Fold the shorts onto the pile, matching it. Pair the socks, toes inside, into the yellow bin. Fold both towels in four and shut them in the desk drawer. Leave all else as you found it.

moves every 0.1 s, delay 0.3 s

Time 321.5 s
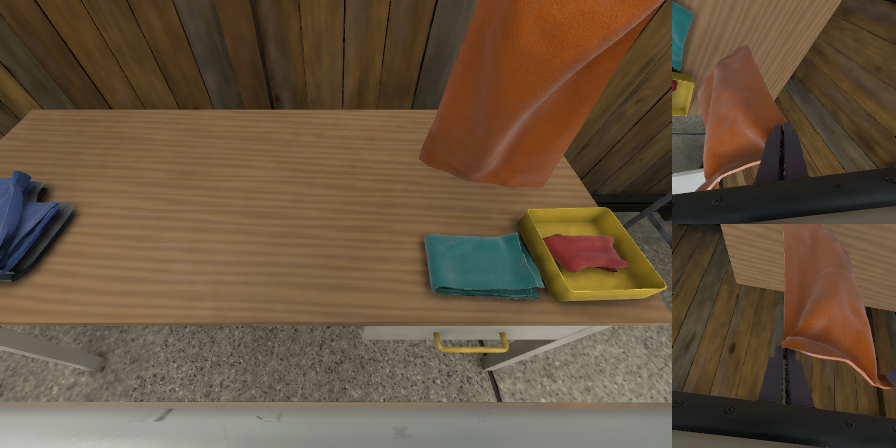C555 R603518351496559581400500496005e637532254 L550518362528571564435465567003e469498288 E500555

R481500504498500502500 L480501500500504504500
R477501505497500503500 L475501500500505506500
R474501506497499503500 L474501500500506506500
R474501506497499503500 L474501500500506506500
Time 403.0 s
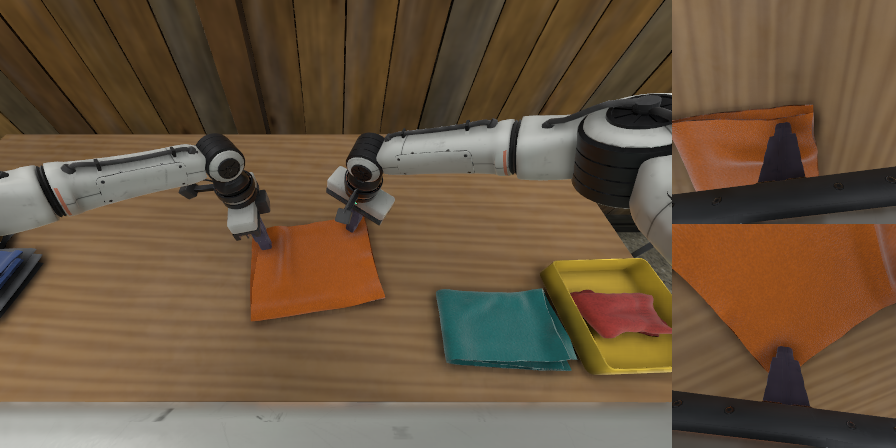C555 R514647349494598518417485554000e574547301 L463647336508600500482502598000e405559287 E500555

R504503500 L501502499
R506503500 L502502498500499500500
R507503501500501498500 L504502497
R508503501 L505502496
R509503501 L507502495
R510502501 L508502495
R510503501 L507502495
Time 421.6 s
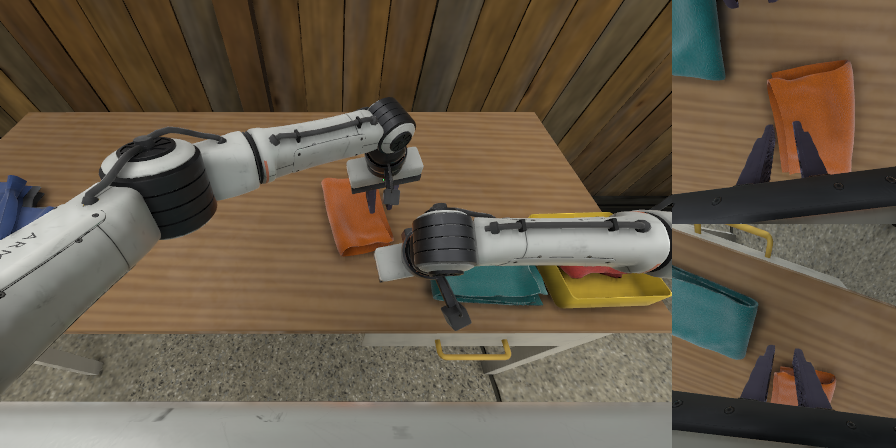C555 R538632313507594535402513485028e608563287 L529632353509597522402513484028e461556301 E500555

B448500500
B456500500
B466500500
B477500500
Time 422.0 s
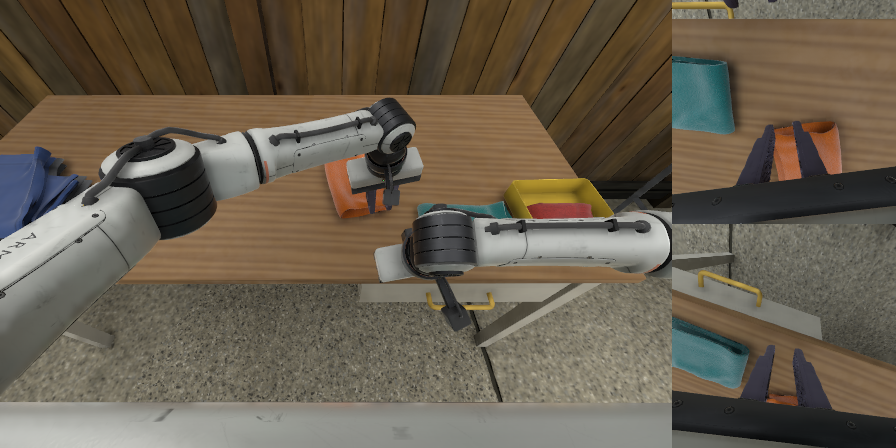C555 R538632313507593535402513485028e608563287 L529632353509597522402513484028e461556301 E500555

B488500500
hold
hold
hold
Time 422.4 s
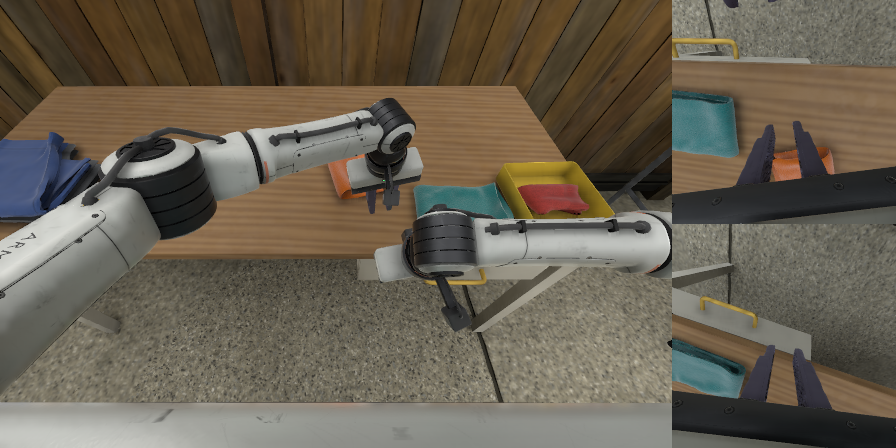C555 R538632313507593535402513485028e608563285 L529632353509597522402513484028e461556299 E500555

hold
hold
R505501499500497499500 L493498500
R510502498500492498500 L484495500500501501500
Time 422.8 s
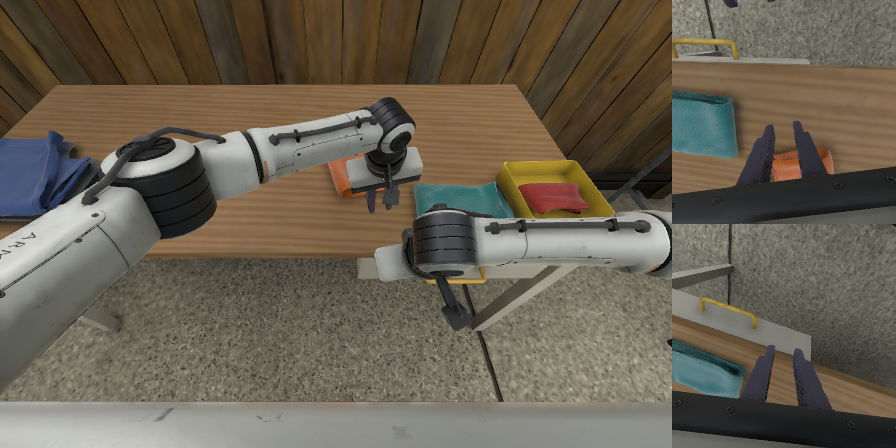C555 R538632313507594535402513485028e608563283 L529633353509597522402513484028e461556298 E500555

R514502498500488496500 L475491498501502502500
R518503497499485495500 L469489496501502502500
R520505498499484495500 L466489495500502502500
R521505499500484495500 L467490494500502502503
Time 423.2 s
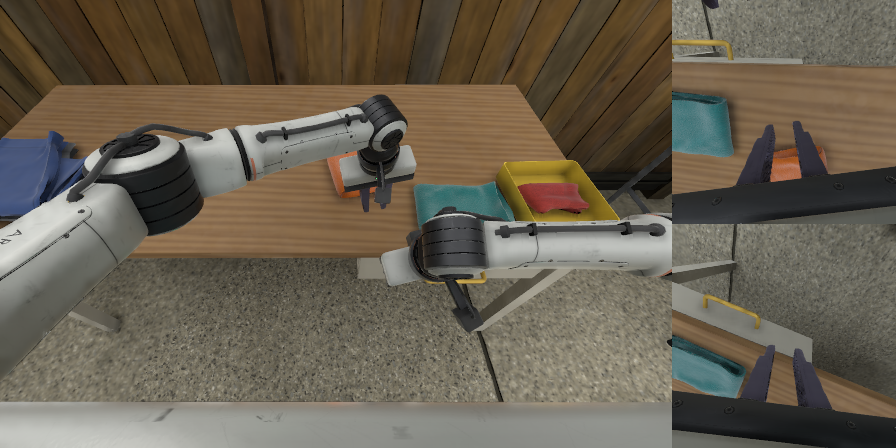C555 R540632312506593535403514480028e610562282 L526631353509597522402512484028e457556298 E500555

R520506499500484495500 L467492493500502502500e466493500
R519506499499484495500 L466494492500502503500e468492499
R519507499499484495500 L467496491500502503500
R519508500499485495500 L467498490499502502500
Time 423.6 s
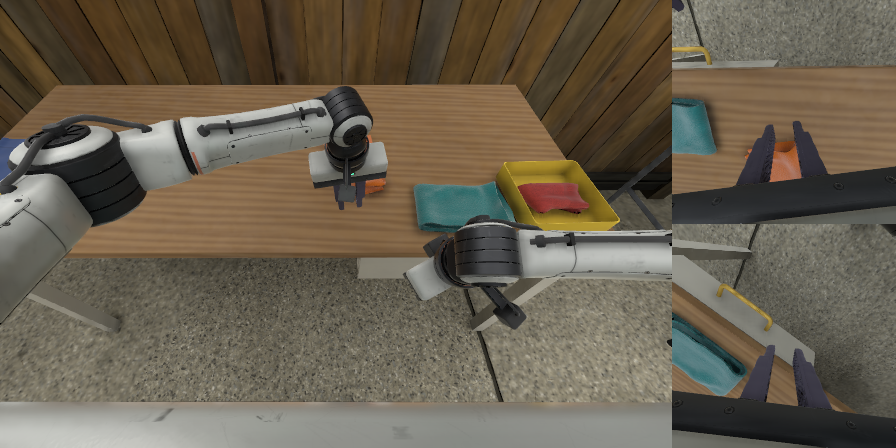C555 R550634312505593536414522454028e619558276 L510626350507597524401510488028e441554300 E500555

R520508501500485494500 L467500488499502502500
R521509502500484494500 L467501485500502502500
R521511503499484495500 L467500482500502502500
R521513504499484495500e510491488 L467500480500502502500e469495488
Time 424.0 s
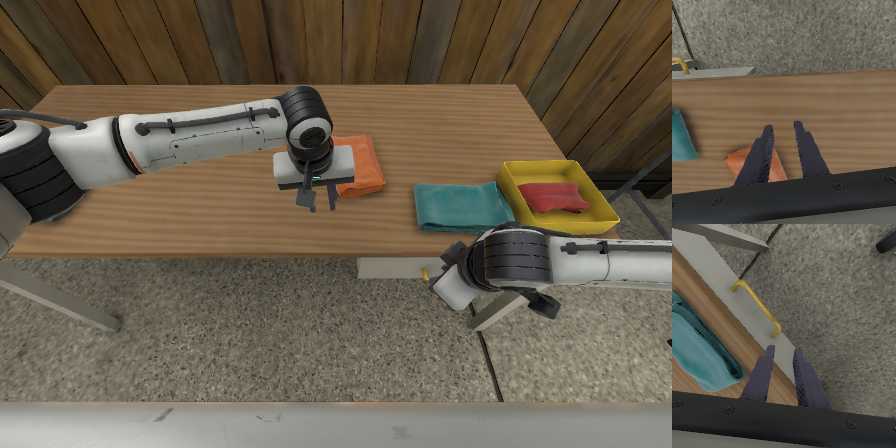C555 R558638312503593536429528435028e625554270 L495624346504597524401506491031e426552298 E500555

R521513505500484495500e508491490 L467501479e469494486
R520513506500484495500 L467500477500501502500
R518514505499484495500 L467500475500502502500
R516514506499484495500 L467501475499502502500
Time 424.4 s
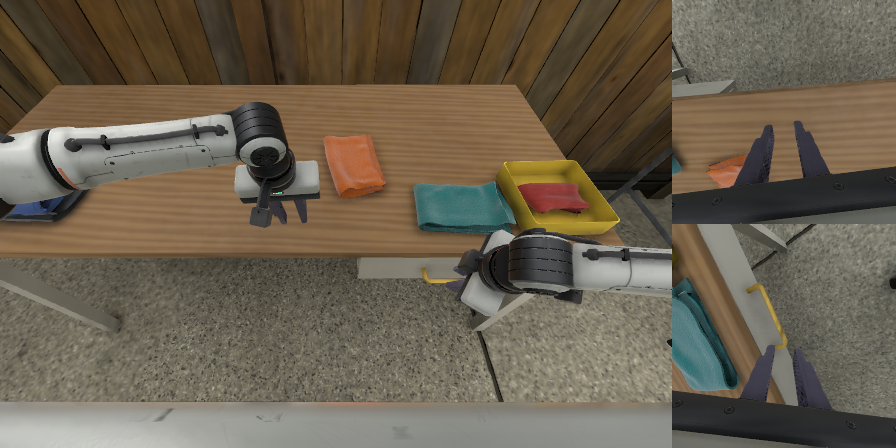C555 R567642313502593536448531421028e630551264 L482624339503597524400504494031e411551293 E500555

R514513506500484495500 L467501475499502502500
R511513505500485495500 L467500475500501502500
R508513504500489496500 L467500475
R505513505500492497500 L467502475
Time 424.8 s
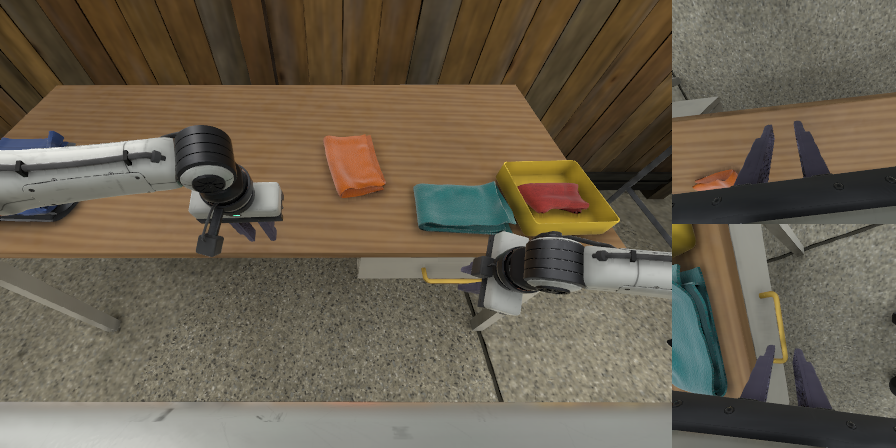C555 R576649316500594535475534409028e633549261 L465625326501597525400502497031e397550284 E500555

R504512505499494498500 L467503474
R504512505499495498500 L468503474
R503512505500495498500 L468504473e477490463
R502512505500495499500 L469505474
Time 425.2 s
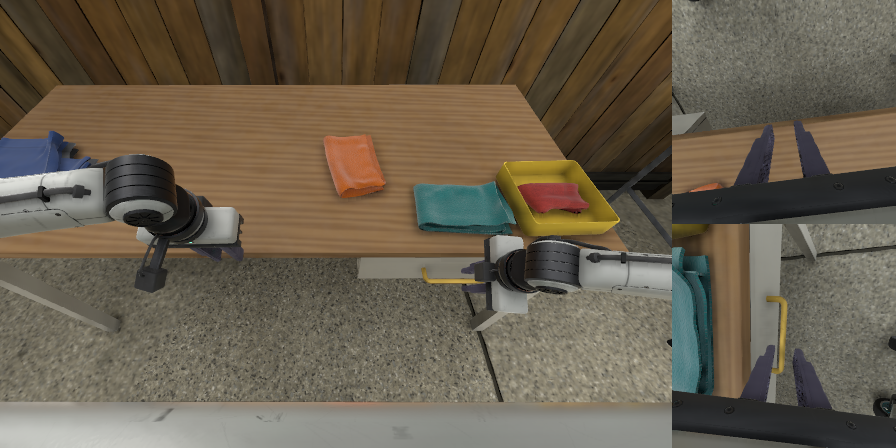C555 R579655318500594535492535407028e632550261 L451625315500597525400500498031e384548272 E500555

R501509504500497499500 L476503479
R500506503500498499500 L483503485
R500503502 L491502492
hold
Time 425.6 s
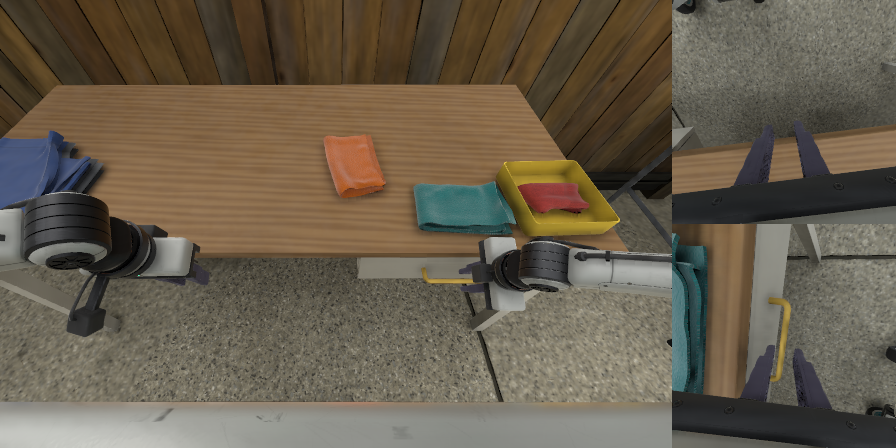C555 R580660320500594534500534406028e630552263 L437626304500597525400500498031e373545254 E500555

L499500500
hold
hold
L500500500500501500500
hold
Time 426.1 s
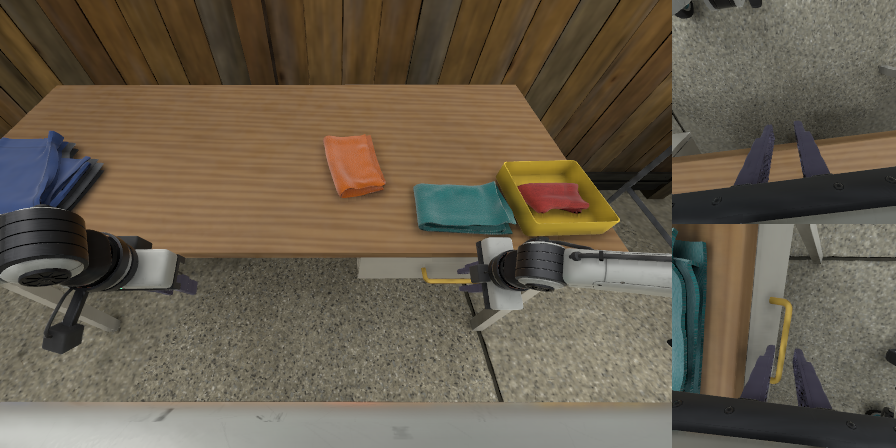C555 R580661321500594534501534406028e630552264 L434627300500597525400500498031e370543248 E500555

hold
hold
R500503501
R500506503
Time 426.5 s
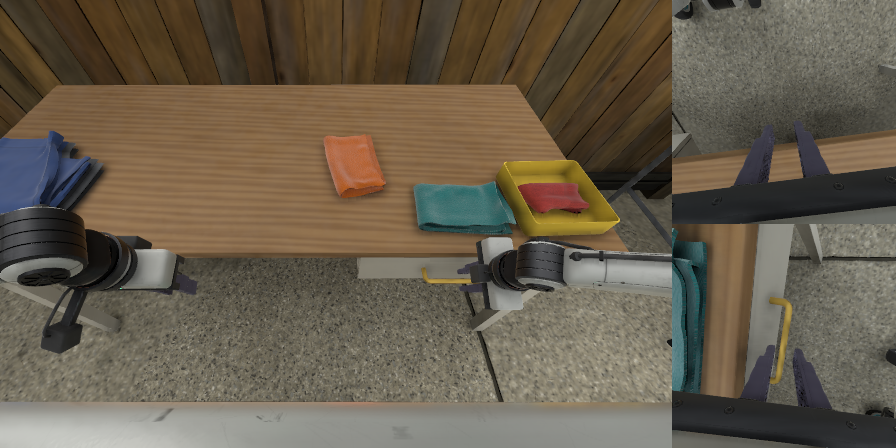C555 R580661321500594534501534406028e630552264 L434627301500597525400500499031e370543247 E500555

R500510504
R500513505
R499514505501499500500
R500513506
R500513506
